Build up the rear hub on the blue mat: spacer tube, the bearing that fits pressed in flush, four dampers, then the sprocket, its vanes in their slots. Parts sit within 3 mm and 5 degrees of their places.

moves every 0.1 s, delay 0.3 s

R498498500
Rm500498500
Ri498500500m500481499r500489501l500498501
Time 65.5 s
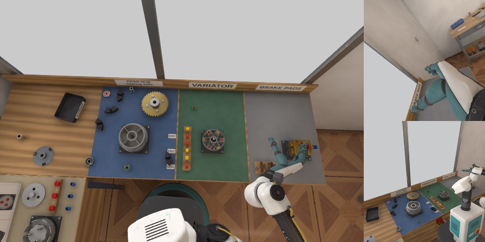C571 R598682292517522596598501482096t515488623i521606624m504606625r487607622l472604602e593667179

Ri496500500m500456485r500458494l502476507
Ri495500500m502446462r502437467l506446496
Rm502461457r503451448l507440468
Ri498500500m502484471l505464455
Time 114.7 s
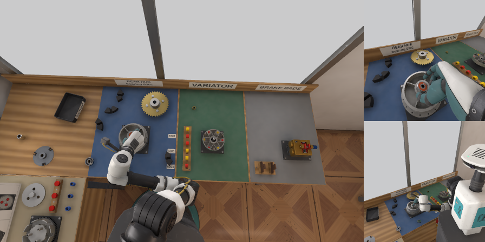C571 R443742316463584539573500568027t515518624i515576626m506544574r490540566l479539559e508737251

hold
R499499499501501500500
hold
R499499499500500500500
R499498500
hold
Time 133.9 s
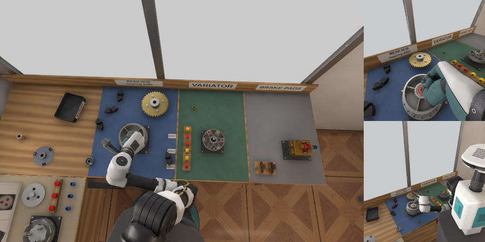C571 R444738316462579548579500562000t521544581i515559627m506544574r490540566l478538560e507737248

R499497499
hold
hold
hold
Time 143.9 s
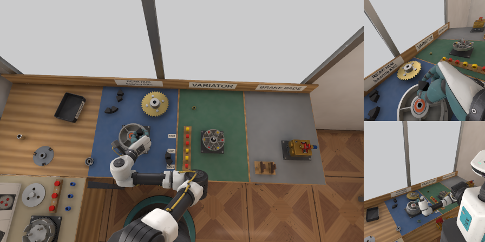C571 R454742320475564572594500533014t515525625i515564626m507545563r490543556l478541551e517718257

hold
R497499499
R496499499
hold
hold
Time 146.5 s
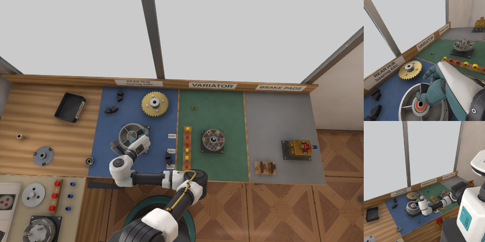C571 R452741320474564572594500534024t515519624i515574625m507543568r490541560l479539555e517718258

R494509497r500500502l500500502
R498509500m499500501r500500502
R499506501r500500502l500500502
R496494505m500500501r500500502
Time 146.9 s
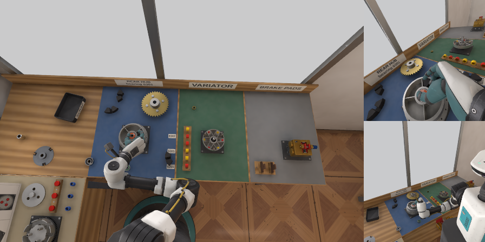C571 R447743318474564572594500534022t515521624i515573625m507544573r490541563l478539558e508728250

R491482511t500496500i500504500
R482481524501501500500l501500500
R474488536501502500500
R471497542501502500500
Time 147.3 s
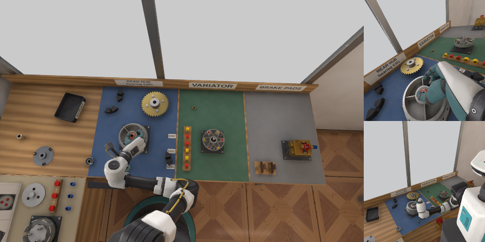C571 R446743319474564572594500534023t515521624i515573625m506543574r490540566l478539560e508728249

R470502542501502500500t500499500
R471507541501502501500
R472510540501502501500
R473515540
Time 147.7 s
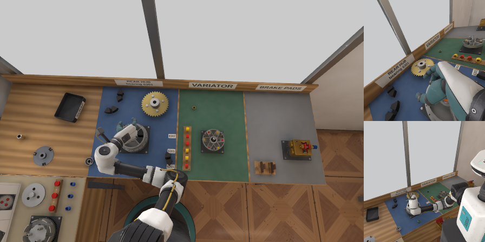C571 R437740335476563573595500532028t515517624i515577625m506544574r490541566l479539560e496728258

R474518538501501500500
R477520533502501500500
R481521526
R487521517
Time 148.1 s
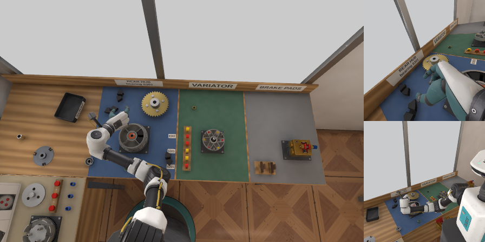C571 R425745352477563574596500529029t515517624i515577625m506544574r490541566l479539560e477728262

R493517508500501501500
R498510502
hold
hold
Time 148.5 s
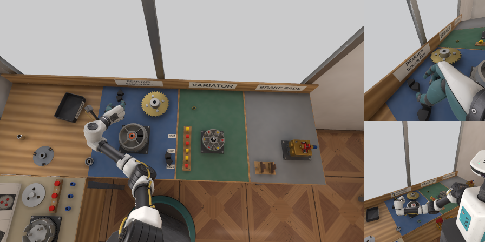C571 R418754363478562576596500528029t515517624i515577625m506544574r490541566l479539560e462726264

hold
hold
hold
R502498499
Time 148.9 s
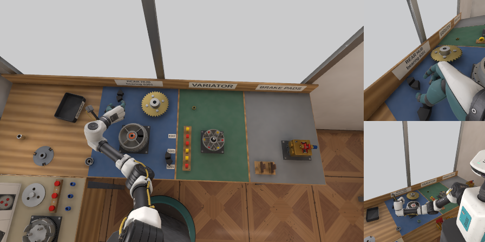C571 R418756363478562576596500527029t515517624i515577625m506544574r490541566l479539560e460726264

hold
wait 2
R501502510
R501507521
R501510523
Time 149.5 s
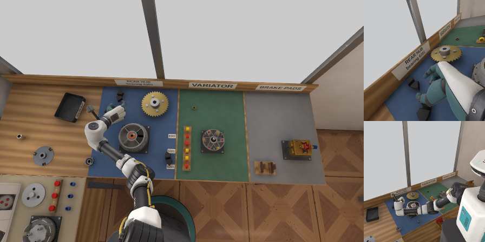C571 R419756363478562576596500527029t515517624i515577625m506544574r490541566l479539560e461726264

R501510518t500505500i500495500
R501508511
R501506506t500505500i500495500
R500504502t500504500i500495500
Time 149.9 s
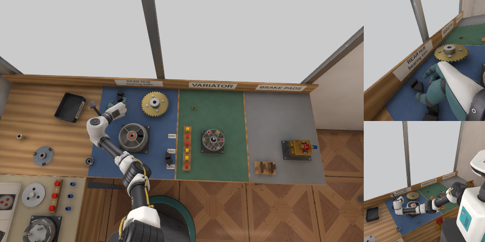C571 R419759370478562576596500527029t515517624i515577625m506544574r490541566l479539560e456722266

R500503500t500504500i500495500
Rt500504500i500495500
Rt500504500i500495500
Rt500505500i500495500
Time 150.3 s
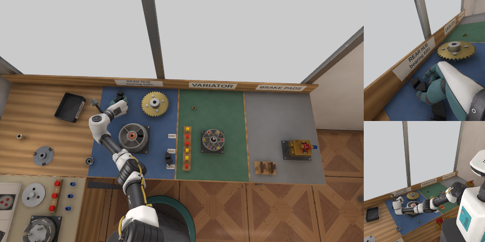C571 R419763374478562576596500527020t515522624i515571625m506544574r490541566l479539560e452720268

Rt500503499i500497499m500500499
Rt500507498i501493498m500500497r500500498l500501498
Rt501511497i502489497r500500497l501500497
Rm500500497r500500497l501500497
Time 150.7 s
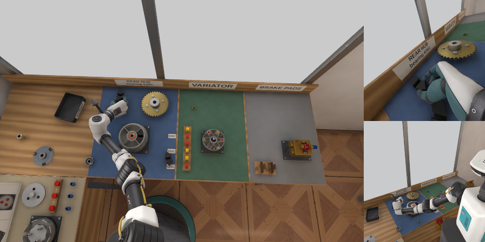C571 R419763374478562576596500527015t515525625i515567626m506544574r490541566l479539560e451719268

Rt500511498i501488497m500500497r500500497l501500497
R501496498m500500497r500500497
R501485496t501511497i501489497m500500497r500500497l500500498
R502473493t501512497m500500497r500500497l500500498
R505465484501499499500
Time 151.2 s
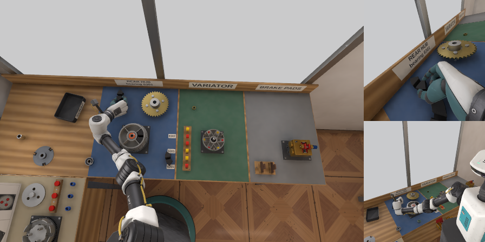C571 R419764374478562576596500527013t515526624i516566625m507544570r490540562l479539556e451720268

R508464474m500500497r500501497l500501498
R509466465500499500500
R511469456500498500500m500500497
R513475449500498500500m500501498r499501499l500501499
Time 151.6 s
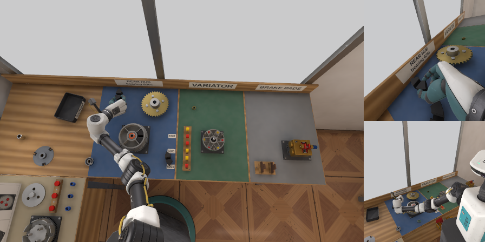C571 R420755371478562576596500528013t515526624i515565625m507544567r490540559l479539553e458722268

R514481445500498500500
R514485444
R514490443500498500500r500502499l500501499
R513493443
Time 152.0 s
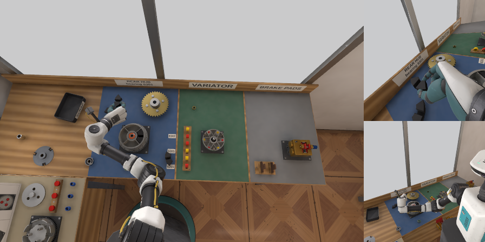C571 R424743354476562575595500530013t515526624i515565625m507544563r490541557l479541552e474727263

R513497443500498500500
R512501448
R511506457
R507509471501499500500
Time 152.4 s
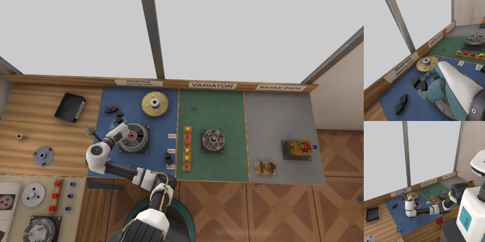C571 R430739331474562574594500533014t515526624i515565625m507545563r490543556l478542551e485733253

R502509486
R499506497
R499504500
hold
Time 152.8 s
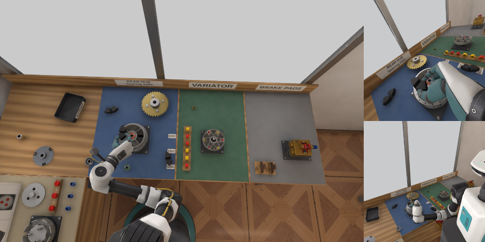C571 R434741313473562574594500535014t515526624i515565625m507545563r490543556l478542550e490738237

hold
hold
hold
hold
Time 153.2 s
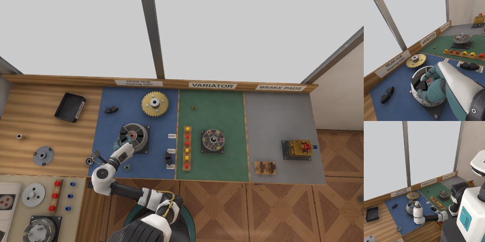C571 R434743313472561574594500535014t515526624i515565625m507545563r490543556l478542550e491738236

R498499499
hold
R498499499
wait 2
R499500500
